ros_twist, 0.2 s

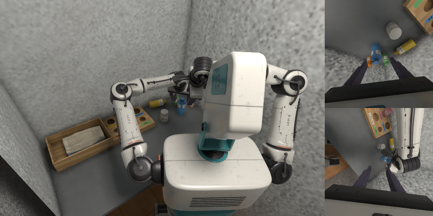R 381 30 1136, 50 -2 -87, 86 -3 50, 57. L 594 33 959, 50 -15 -85, 28 96 0, 87. Base. Camera -302 205 1666, 75 -6 -66, -4 -100 4

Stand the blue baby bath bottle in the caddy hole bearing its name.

right_twist: {linear: {x: 0.000, y: 0.000, z: 0.000}, angular: {x: 0.00, y: 0.00, z: 0.00}}
right_gripper: {position: 0.057}
left_twist: {linear: {x: 0.039, y: -0.051, z: -0.023}, angular: {x: -0.01, y: -0.03, z: -0.04}}
left_gripper: {position: 0.087}
cmd_vel: {linear: {x: 0.000, y: 0.000}, angular: {z: 0.00}}
